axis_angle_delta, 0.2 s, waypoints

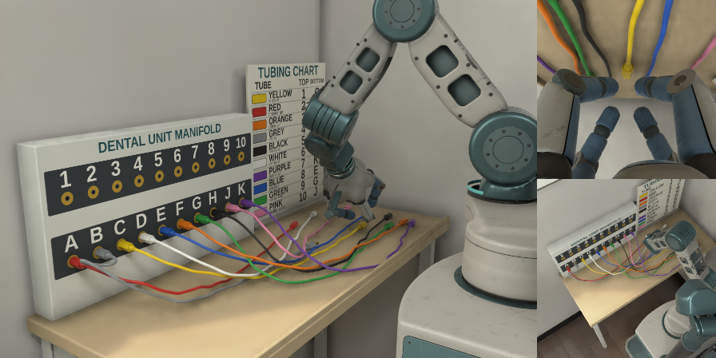R 450 -319 874, 6 -71 -71, 75 -43 50, 32, tips 0 -26 158, 26 0 158, 0 26 157, -25 0 158. Camera -70 745 1212, 58 -79 -23, -81 -59 -1

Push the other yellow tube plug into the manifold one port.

position: 0.2 -0.7 -1.8; rotation: 0.07 -0.07 -1.00 2.3; gripper: 3.2; thumb: 0.0 0.0 0.1; index: 0.0 0.0 0.0; middle: 0.0 0.0 0.1; ring: 0.0 0.0 0.0
